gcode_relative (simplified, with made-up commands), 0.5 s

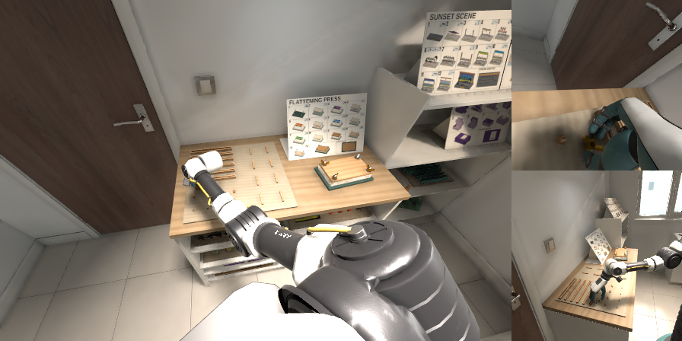R 642 -215 27, 0 0 -100, 97 24 0, 25, tips 15 27 124, 24 67 125, 7 66 125, -10 40 66, -22 39 59. Base. Head -40 46. Camera 56 -55 708, 53 -44 -72, -64 -77 0

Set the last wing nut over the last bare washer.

G91 G1 X-0.7 Y0.2 Z-0.5 A0.0 B0.0 C0.0 S15.4
M100 (thumb) -0.1 5.2 0.0
M100 (index) 0.0 -5.1 0.0
M100 (middle) 0.1 -5.6 0.4
